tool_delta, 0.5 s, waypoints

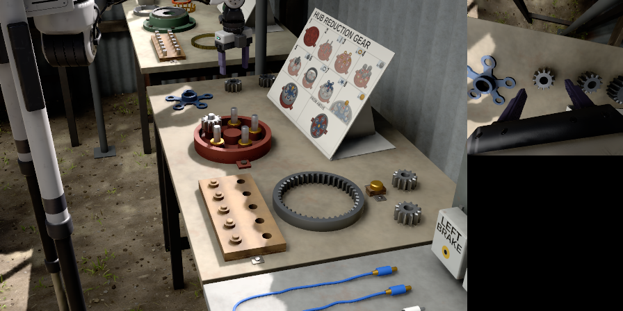R -6 649 1680, 0 100 0, 80 0 60, 76. Base. Camera 726, -1 50 87, 100 1 0

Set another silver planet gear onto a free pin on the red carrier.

R503498555499500501500 B500500500
